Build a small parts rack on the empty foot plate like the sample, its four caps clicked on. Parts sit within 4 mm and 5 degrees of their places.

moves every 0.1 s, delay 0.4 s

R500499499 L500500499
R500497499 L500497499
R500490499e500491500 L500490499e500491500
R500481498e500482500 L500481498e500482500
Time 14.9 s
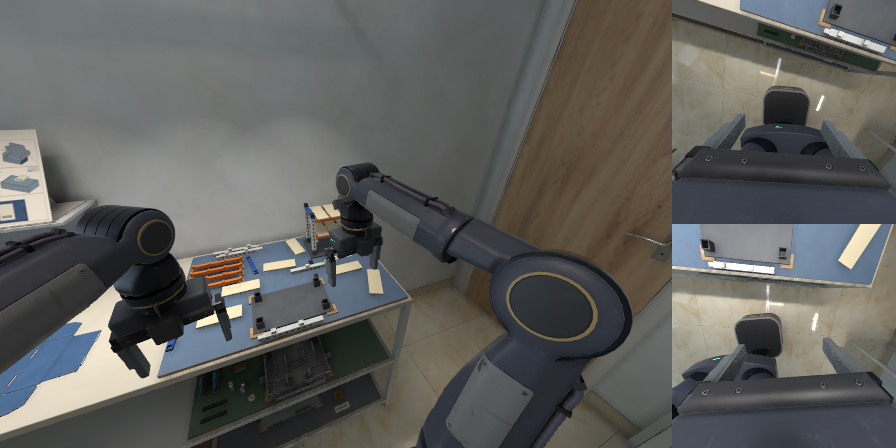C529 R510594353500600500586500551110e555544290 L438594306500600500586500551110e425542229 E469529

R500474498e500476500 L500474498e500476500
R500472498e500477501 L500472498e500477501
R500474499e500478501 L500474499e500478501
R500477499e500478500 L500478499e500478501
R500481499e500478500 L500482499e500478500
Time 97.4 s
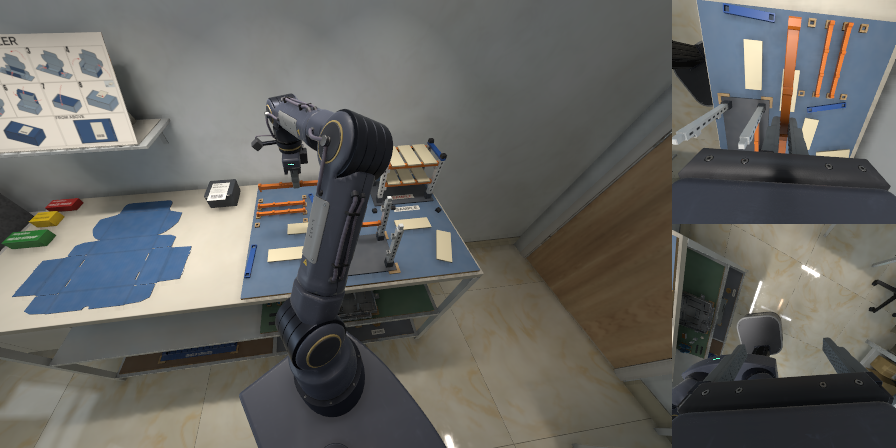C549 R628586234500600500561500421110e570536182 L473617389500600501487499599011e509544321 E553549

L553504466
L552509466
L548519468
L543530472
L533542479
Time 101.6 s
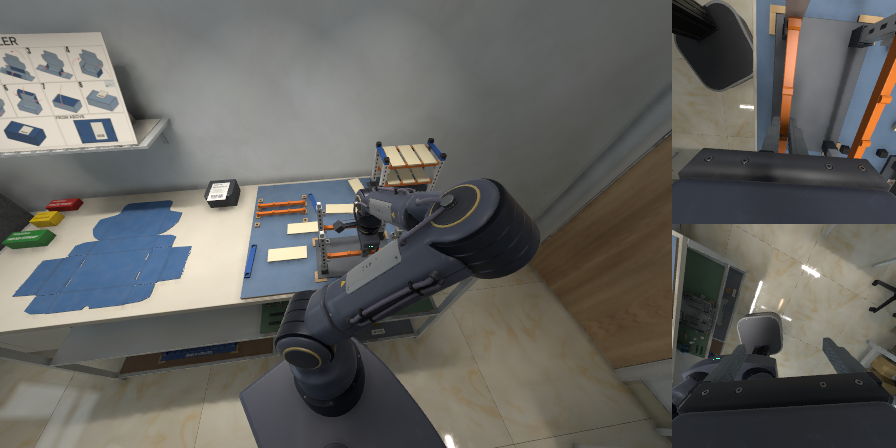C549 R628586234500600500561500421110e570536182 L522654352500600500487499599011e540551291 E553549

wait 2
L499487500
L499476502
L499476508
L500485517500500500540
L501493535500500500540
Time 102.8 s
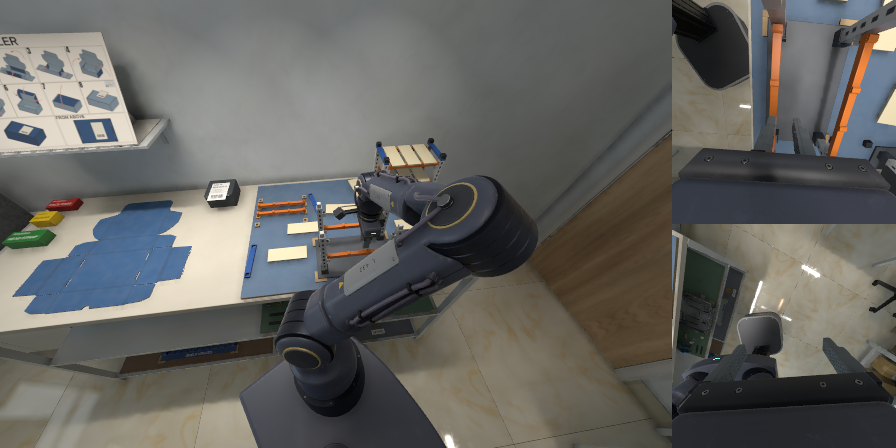C549 R628586234500600500561500421110e570536182 L522646362500600500487500599037e539551298 E553549

L504501558e495528546
L508502551e495527540
L519501536e499523527
L530501521e505519514
L545501507e512516502
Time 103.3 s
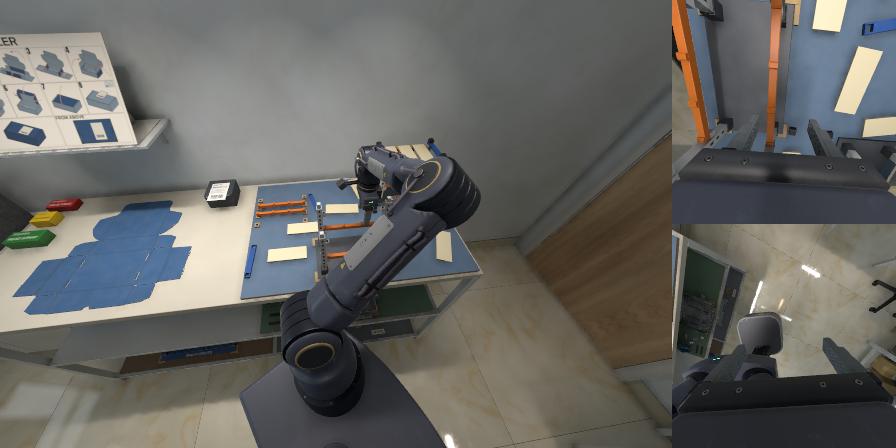C549 R628586234500600500561500421110e570536181 L524647394499600500487500599069e539564324 E553549

L556501498e516515495
L563501494e517516493
L564501494500500499500e516520496
L564501494
L560502494
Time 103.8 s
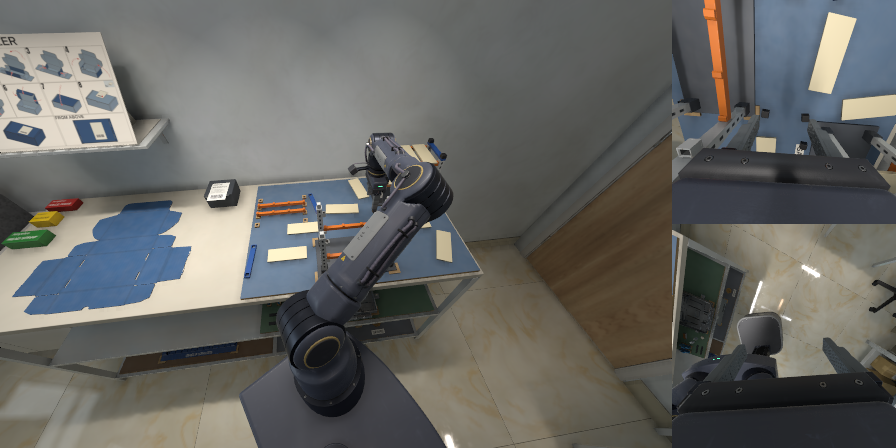C549 R628586234500600500561500421110e570536181 L539648407499600500487500599069e542574330 E553549

L551507495
L540514496
L524528498
L512538499
L503537500
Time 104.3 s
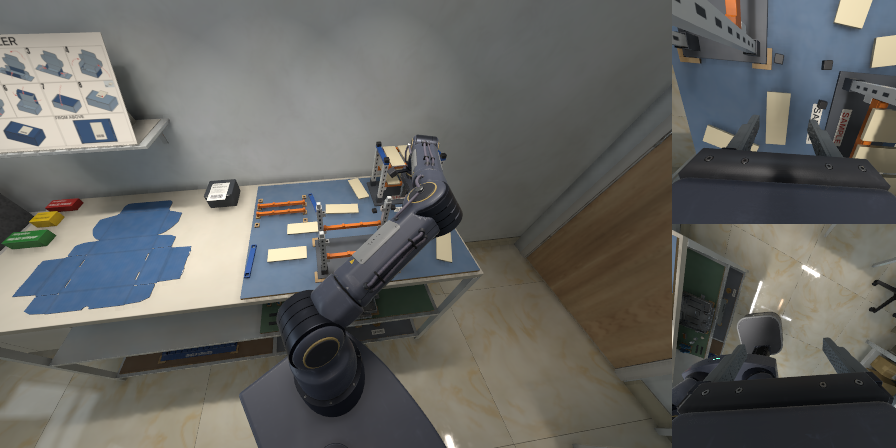C549 R628586234500600500561500421110e570536181 L572649404500600500487500599069e549585330 E553549

L500528499
L499515499
hold
hold
hold
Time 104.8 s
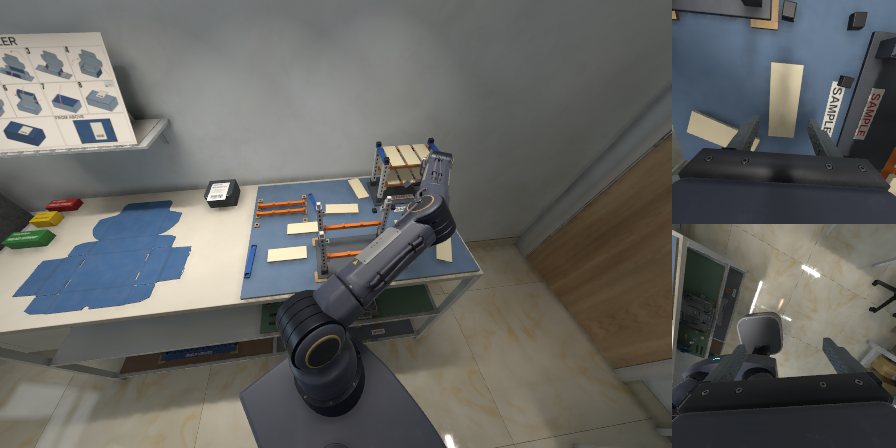C549 R628586233500600500561500421110e570536181 L581665404500600500487500599069e551594332 E553549

L499505500
L500512499
L500517499
L499518499
L499516500
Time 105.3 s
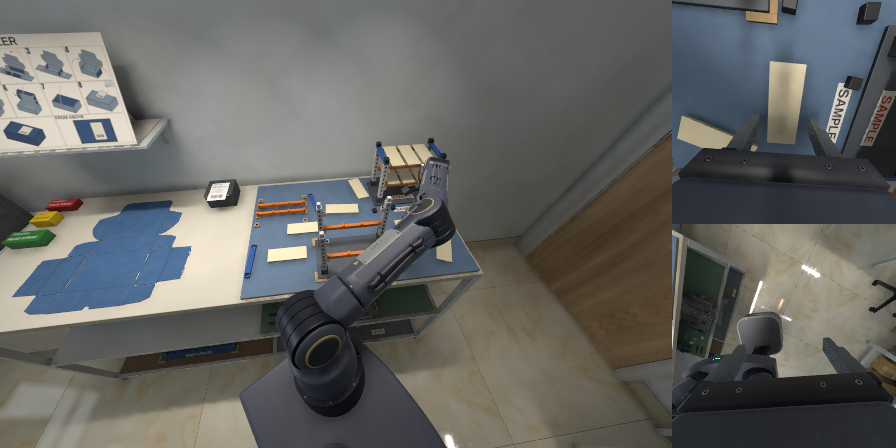C549 R628586233500600500561500421110e570536181 L581668404500600500487500599069e551595333 E553549

L499512500501500500474e504512499
L499506499e504508499
L499503499e502505500
Le499501502
L499500500
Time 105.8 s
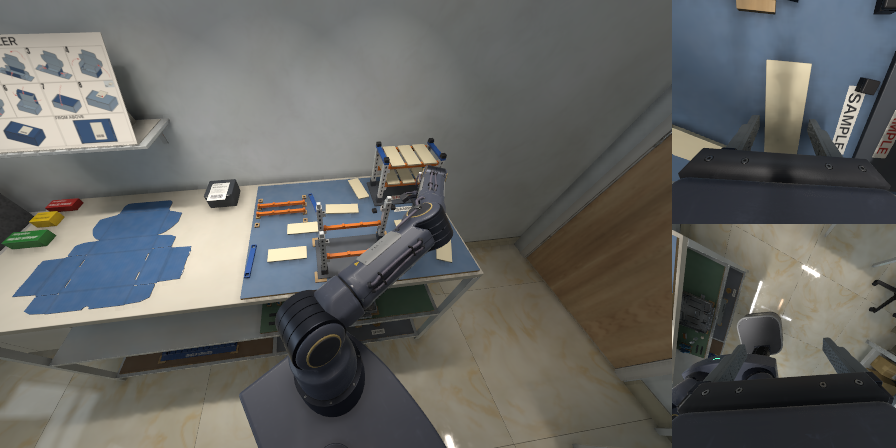C549 R628586233500600500561500421110e570536181 L581676404500600500487500599069e552600333 E553549

hold
hold
hold
hold
hold
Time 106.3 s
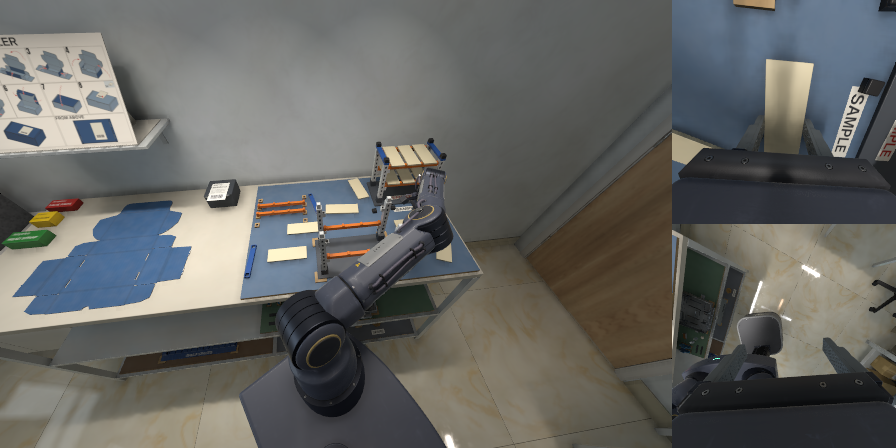C549 R628586234500600500561500421110e570536181 L581677404500600501487499599053e552601333 E553549

L499487499
L499471499
L499453499
L498443499
L497436498500503500500
L494435496500508500500e491474499
L488435492499517500500
L482439487499525500500
L475445481500530500500
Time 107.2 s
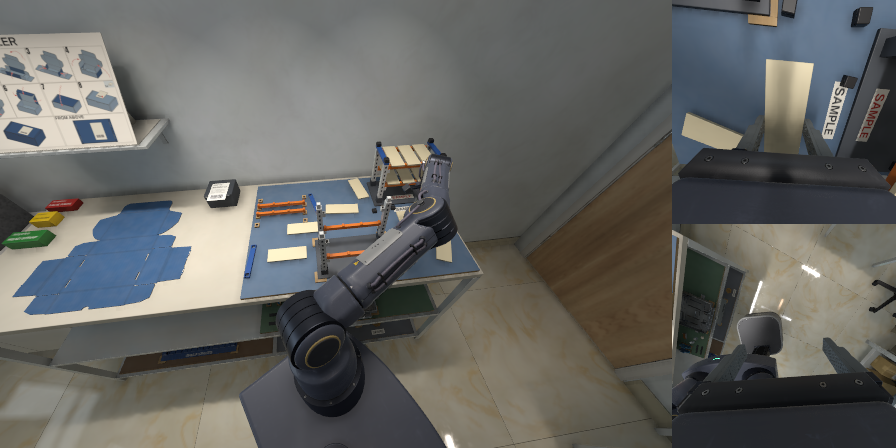C549 R628586233500600500561500421110e570536181 L581658404500600501487499599053e550589331 E553549

L469451476500532500500
L462457471500534501500e487455466
L457463469500534501500e482456464
L454470467500533501500e476457463
L451473464500534500500e467457463
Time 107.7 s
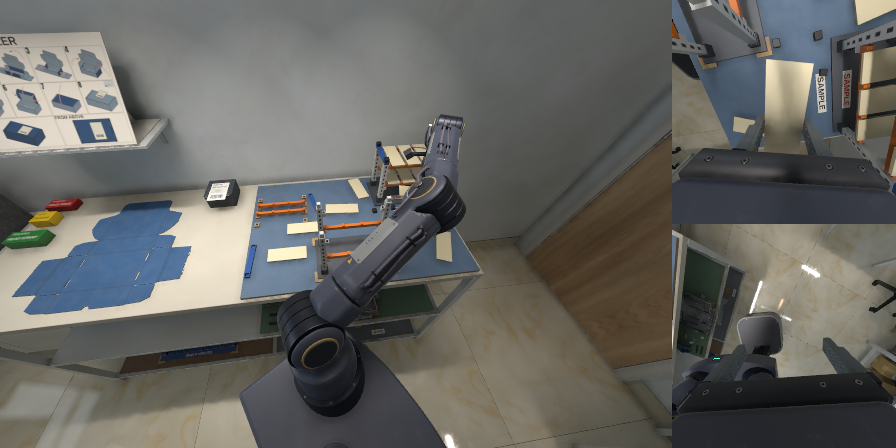C549 R628585233500600500561500421110e570536181 L573627398501600501525499597053e544568322 E553549

L449477462500535500500e460459463
L448483462500535501500
L452498466500532501500
L458514470500529501500
L469534478500524501500
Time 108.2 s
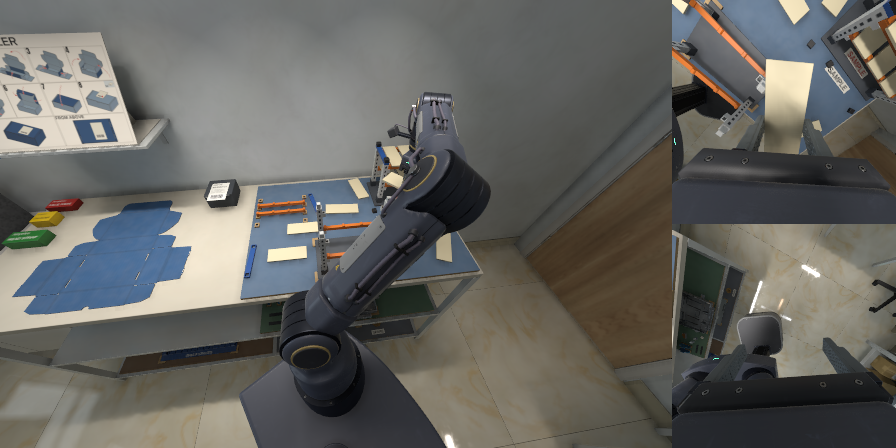C549 R628586234500600500561500421110e570536181 L551610381501600501576498566053e530546303 E553549

L479549484500519501500
L488559491500511501500
L494560496500505500500e516508517
L499551499
L501541500
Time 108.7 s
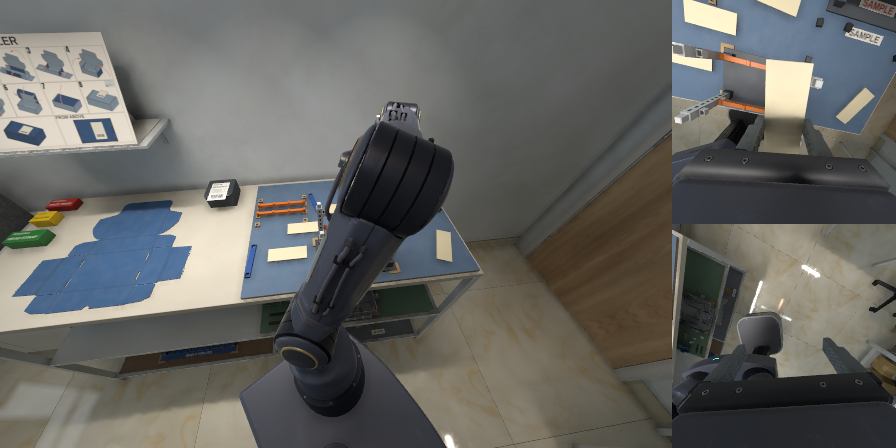C549 R628585234500600500561500421110e571536182 L531617367501600500598499520053e512535294 E553549

L505528500
L507520500
L506511500
hold
hold
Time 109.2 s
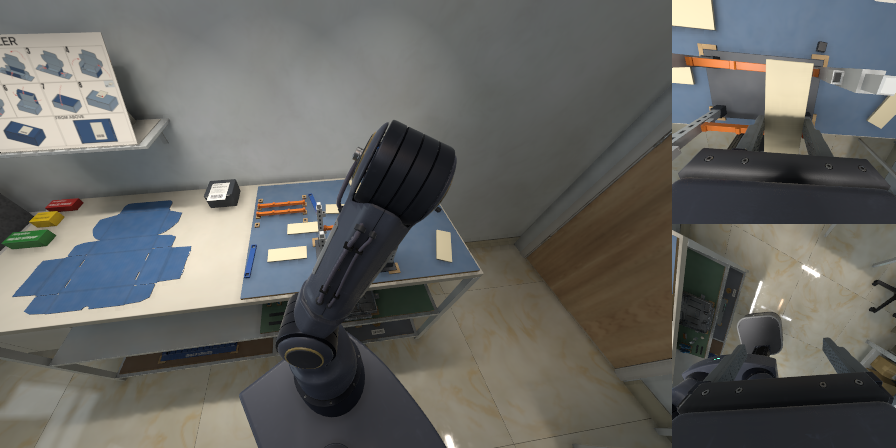C549 R628586234500600500561500421110e570536181 L530644365500600500599500513053e519540302 E553549

hold
hold
L501501500
L502504500
L501506500
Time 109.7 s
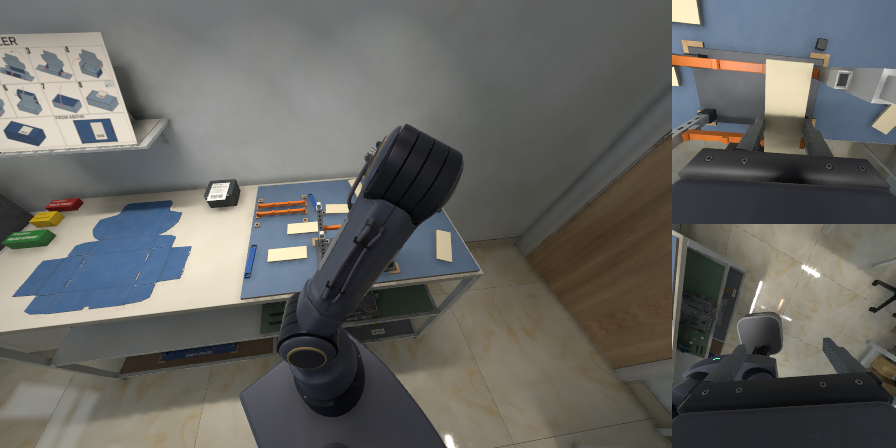C549 R628586234500600500561500421110e570536182 L532648365501600500599499513053e521541304 E553549

L500506500
L499505500
L500504500
L500503500
L499503499
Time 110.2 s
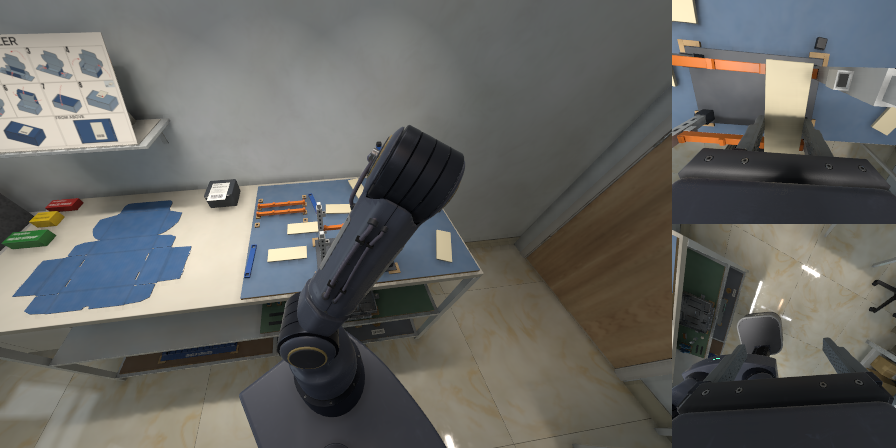C549 R628586234500600500561500421110e570536182 L533650365501600500599499513053e522542305 E553549

hold
hold
hold
L499500500500500500510
L499500500500500500509
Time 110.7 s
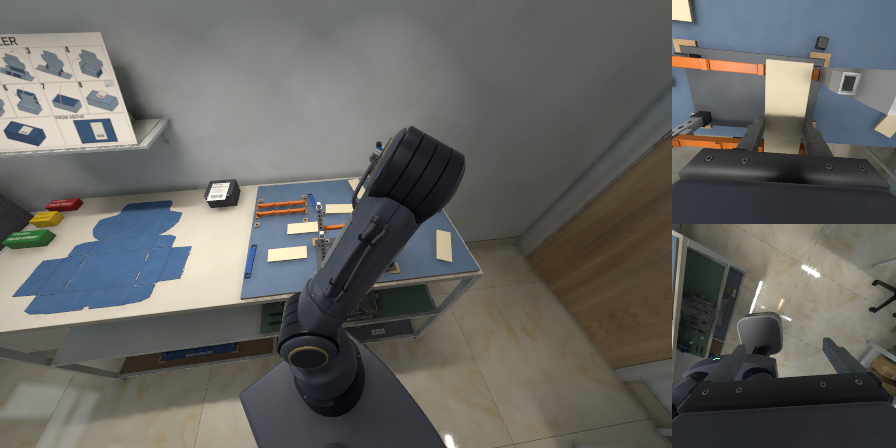C549 R628586234500600500561500421110e570536182 L533652366501600500599499513053e523543306 E553549

hold
hold
hold
hold
hold
hold
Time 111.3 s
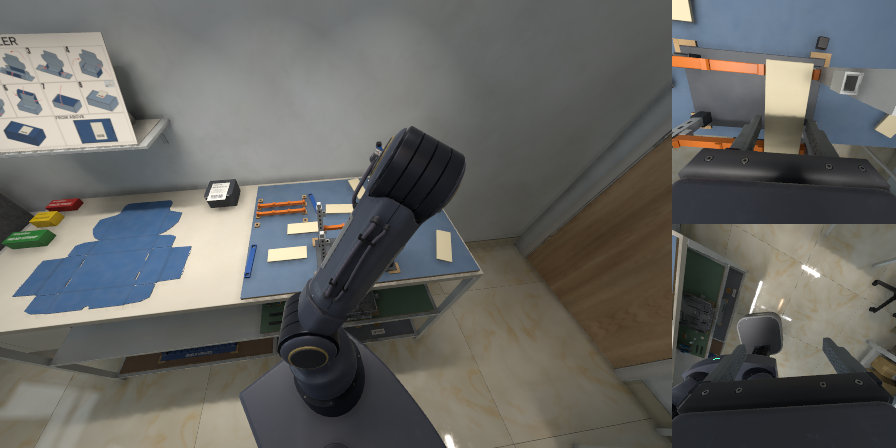C549 R628586234500600500561500421110e570536182 L533652366501600500599499513062e523543306 E553549

L499490499
L499480499
L499471499
L498466499500500499508e488491485
L493454500500498499500
L484447499500495500500
L468449500500487500500
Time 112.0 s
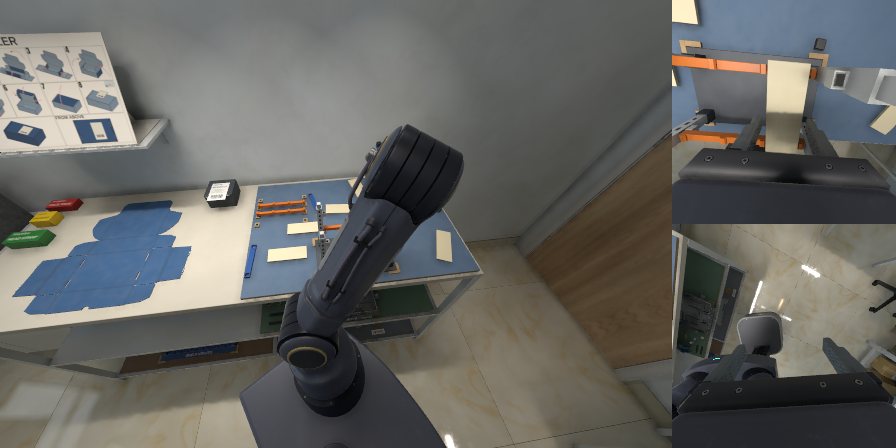C549 R628586234500600500561500421110e570536182 L532645365501600500599499513062e520541303 E553549

L453457500500479500500
L441471500499471501500e486494486
L437484499499467501500e498498491
L433493499499463501500
L432498500500463500500
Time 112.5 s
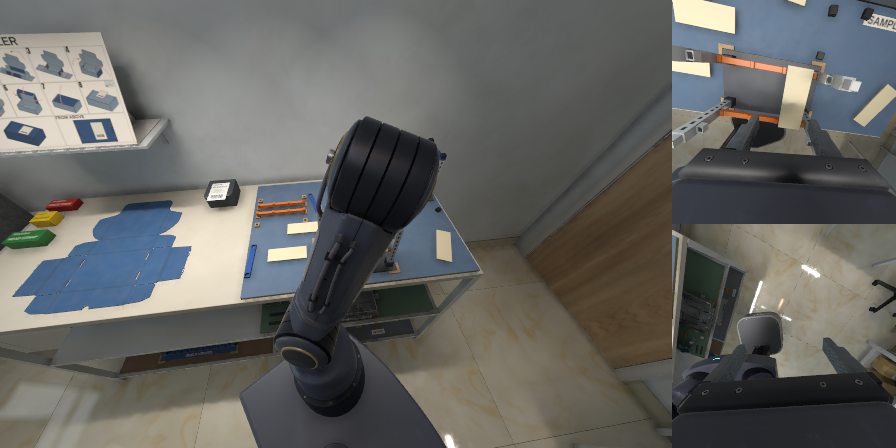C549 R628586234500600500561500421110e570536182 L524623366502600501597498525070e510535295 E553549

L433500500500464500500
L432501499500465501500
L434506499499465501500
L436513500500465501500
L442526500500466500500e473501527
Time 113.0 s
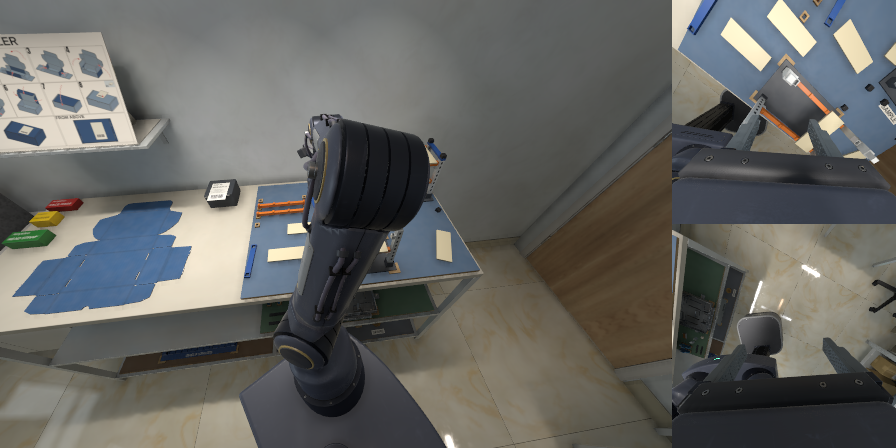C549 R628586234500600500561500421110e570536182 L488617365501600501561499580070e507534293 E553549

L450535500500468500500e464501525
L466536499500477500500
L480531500500486501500
L490528500500492501500
L494526500501495501500
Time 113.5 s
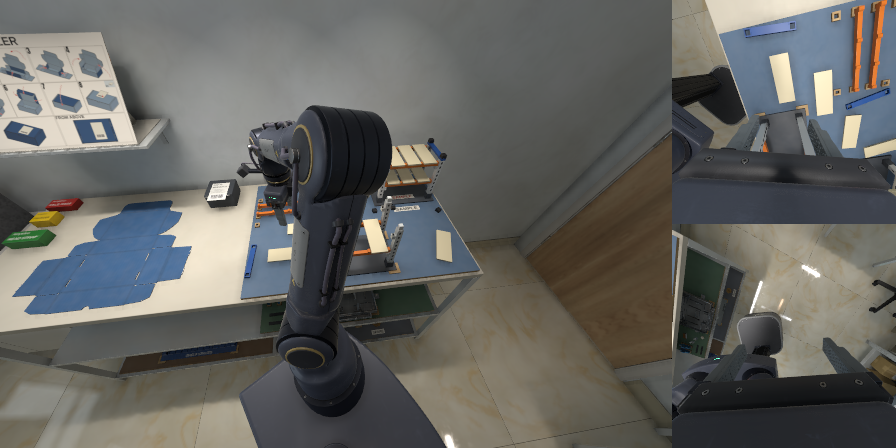C549 R628586234500600500561500421110e570536182 L458627365501600500504500600070e496535306 E553549

L496528500
L498531499500499500500
L498530500
L500528500
L504533500
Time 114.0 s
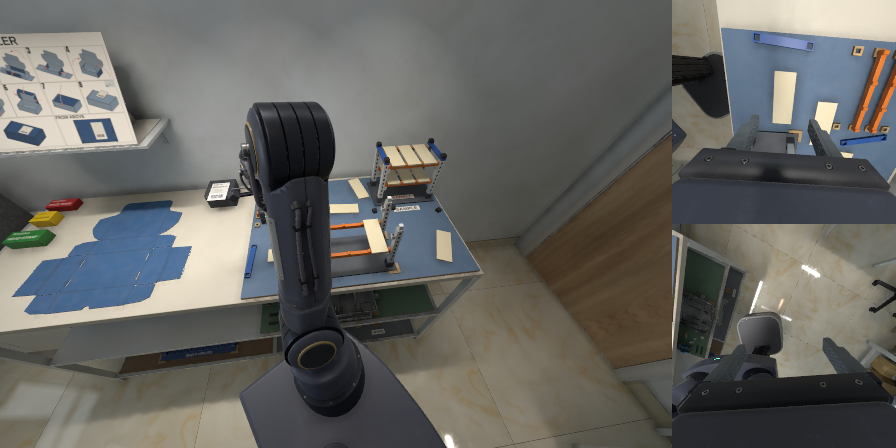C549 R628586234500600500561500421110e571536182 L452642365500600500488500599070e484536312 E553549

L507540499
L510536500
L512527501
L509513500
hold
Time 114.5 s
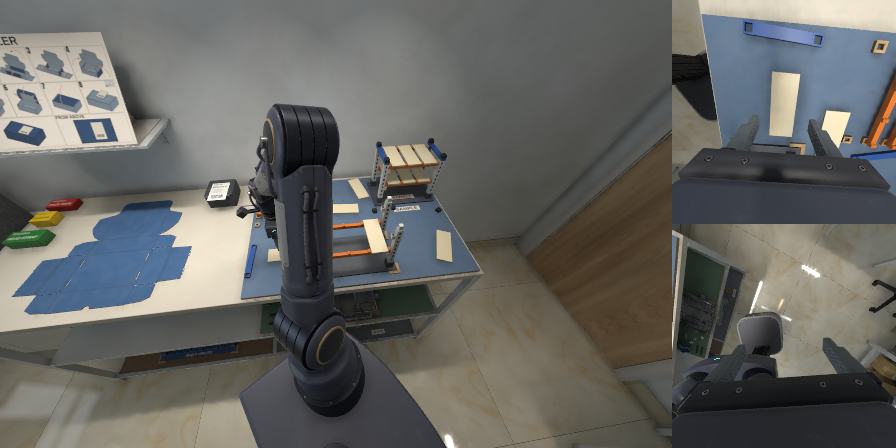C549 R628586234500600500561500421110e571536182 L453660366500600500488500599070e488543326 E553549

L500499499
hold
L499500499
L500506499
L500512499501500500500
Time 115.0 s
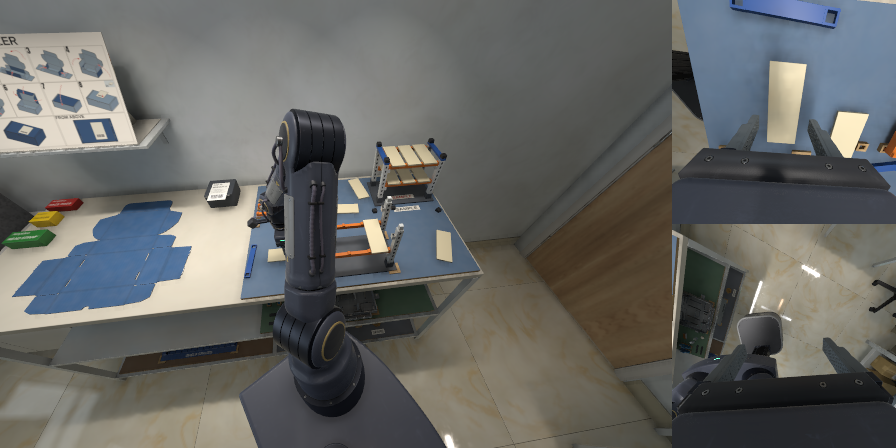C549 R628586234500600500561500421110e571536182 L456667366500600500487500599070e490547331 E553549

L500517499
L499518499
L499516499
L500512499500500500473
L500507499
L500503499
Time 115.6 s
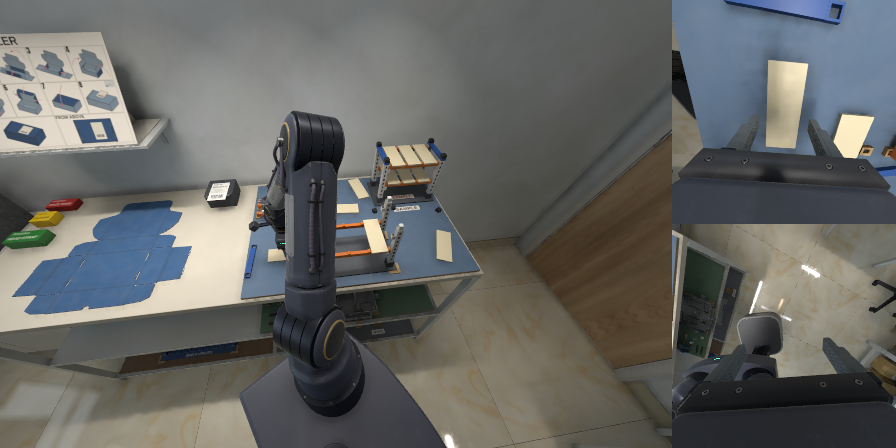C549 R628586234500600500561500421110e571536182 L457673366500600501487499599070e489550336 E553549

L499501499
hold
hold
hold
hold
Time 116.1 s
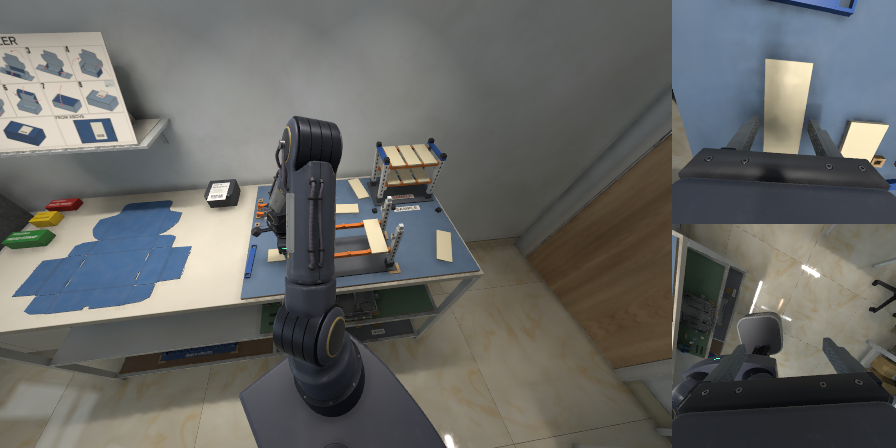C549 R628586234500600500561500421110e571536182 L457677366500600501488499599068e488553339 E553549

hold
hold
hold
L500499498
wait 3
L498489498
L496477496
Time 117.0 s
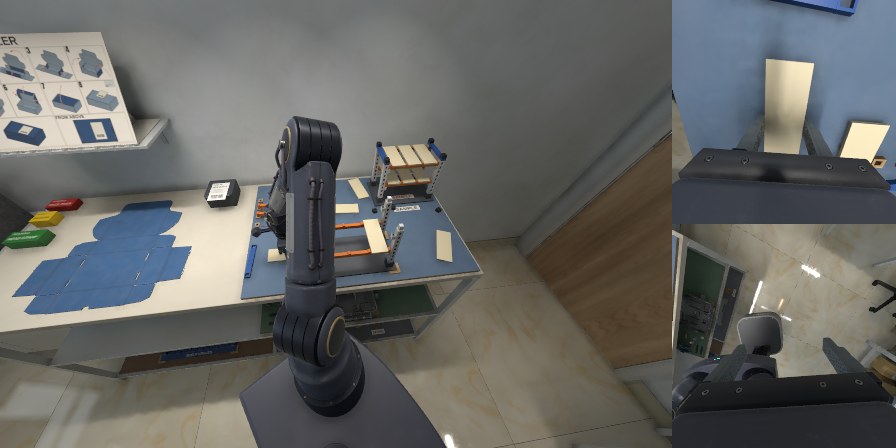C549 R628586234500600500561500421110e571536182 L457678366500600501488499599053e488553339 E553549

L493466491
L491460488
L493460490
L496461494
L499465498500500500500
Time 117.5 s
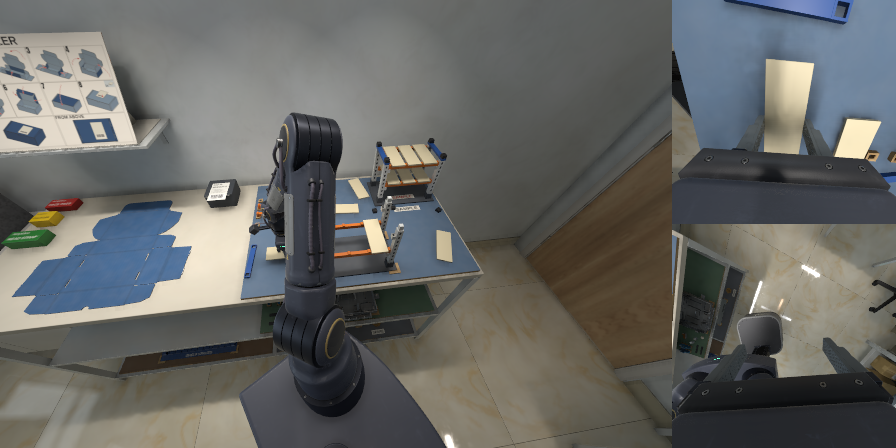C549 R628586234500600500561500421110e570536181 L455670364500600501488499599053e488547332 E553549

L501470499
L502471500500498500500e494490475
L503472500500496500500e509493482
L505475500500494500500
L506477500500493500500
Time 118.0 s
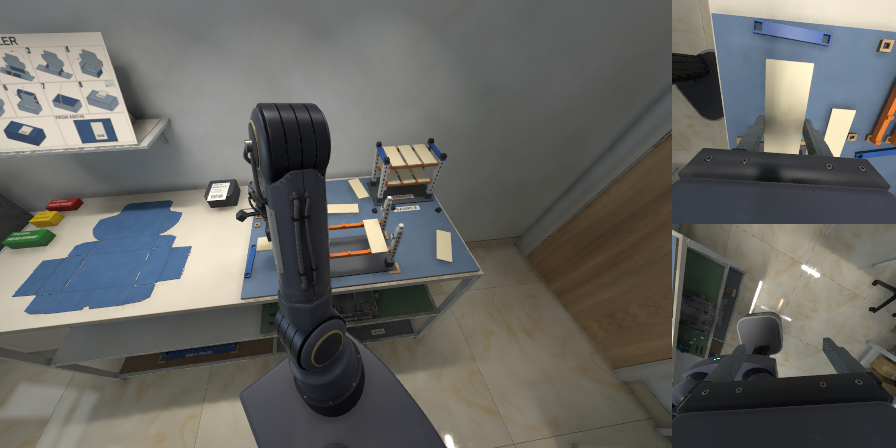C549 R628586234500600500561500421110e571536182 L454651362500600501487499599053e483537314 E553549

L507475499500489500500
L510471500500484500500
L517465501500477500500
L524460502499471499500e548508493
L531459502499467499500e549511492
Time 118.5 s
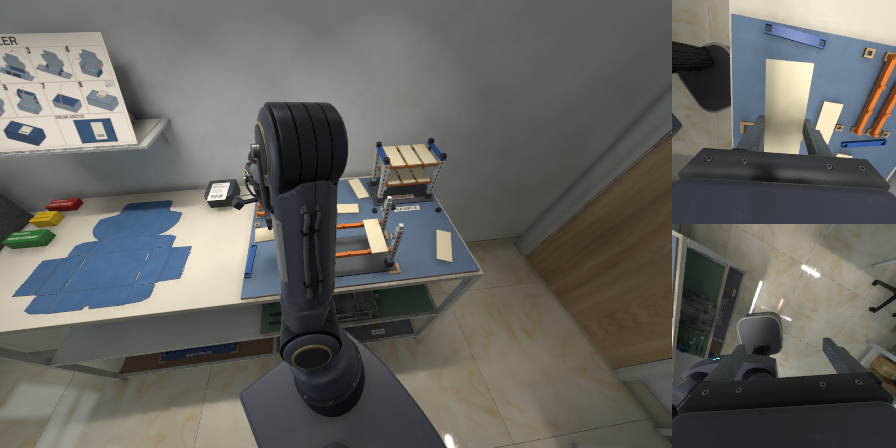C549 R628586234500600500561500421110e571536182 L456638362500600501475499597053e493535308 E553549

L536462502499466499500e548514492
L540468503500466500500e547518493
L543472503500465500500
L546477504500465499500
L547484504499466499500
